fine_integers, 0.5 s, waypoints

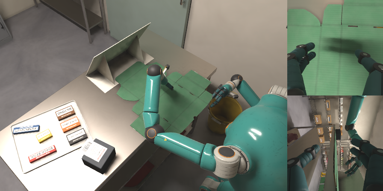R 338 -149 2, 7 100 0, 0 0 100, 69, tips 0 -44 146, 12 43 146, -12 43 146. L 600 -9 73, 8 -50 -86, -100 -1 -8, 90, tips 0 54 145, 12 -53 147, -12 -53 147. Base. Camera 63 755 1158, 41 -45 -79, -74 -67 0
33829,-14876,233,762,21866,21866,6949,0,-4393,14554,1151,4276,14623,-1152,4256,14636,60046,-876,7322,19519,-19646,6024,8962,0,5394,14548,1152,-5278,14675,-1151,-5278,14675,0,0,0

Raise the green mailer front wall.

34124,-12394,1065,7280,23135,21620,6999,0,-4432,14494,1151,4311,14623,-1151,4288,14635,56892,-5207,4992,18529,-20219,5479,8966,0,5417,14544,1151,-5255,14670,-1151,-5255,14670,5,5,1
